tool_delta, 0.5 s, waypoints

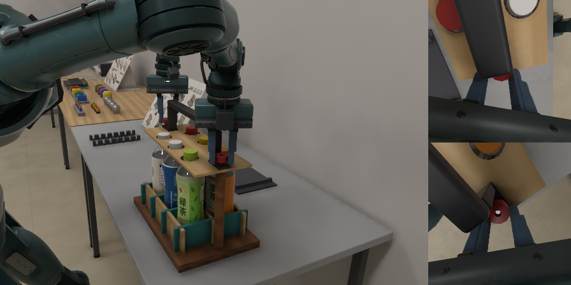R 22 274 684, 0 100 7, 100 0 5, 28. L -122 273 969, 0 100 -6, -100 0 -5, 28. Base. Camera 1262, 1 33 94, 100 -2 0

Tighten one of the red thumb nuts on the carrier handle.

R500503500503500465508 L501503500503500465515 B500500500
